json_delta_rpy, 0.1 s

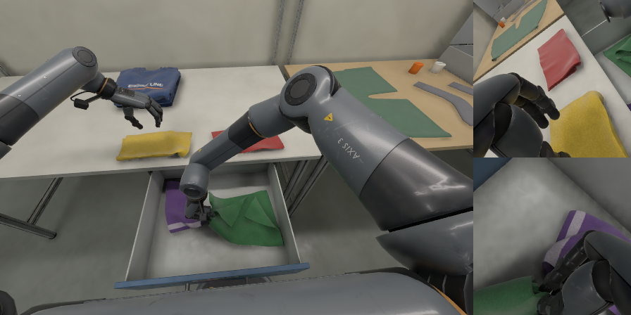R 363 77 723, 0 -51 -86, -1 86 -51, 2, tips 17 32 124, 24 49 125, 6 50 126, -13 47 121. L 627 262 946, 0 -3 -100, -19 98 -3, 42, tips 17 -18 124, 26 -76 125, 6 -76 125, -15 -76 121. Base. Head -5 52. Camera 125 -6 1365, 61 -5 -79, -9 -100 0

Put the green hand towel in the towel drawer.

{"right": {"position": {"x": -1.3, "y": 5.9, "z": -1.6}, "rotation": {"roll": 0.8, "pitch": 0.0, "yaw": 0.0}, "grip": 0.00}}
